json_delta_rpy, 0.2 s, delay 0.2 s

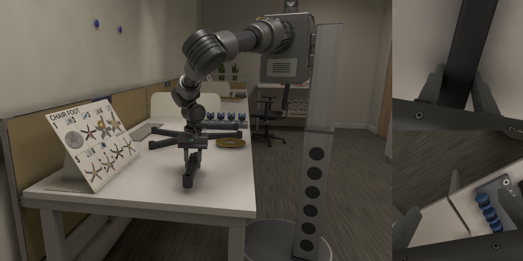R 258 -607 310, 0 0 -100, 0 100 0, 110. L 312 444 43, 2 -2 -100, 94 33 1, 37. Base. Camera -135 1366 429, 41 -88 -24, -90 -43 0

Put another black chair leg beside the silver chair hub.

{"left": {"position": {"x": 36.5, "y": -39.7, "z": 5.5}, "rotation": {"roll": -0.9, "pitch": -0.6, "yaw": 3.4}, "grip": 0.00}}
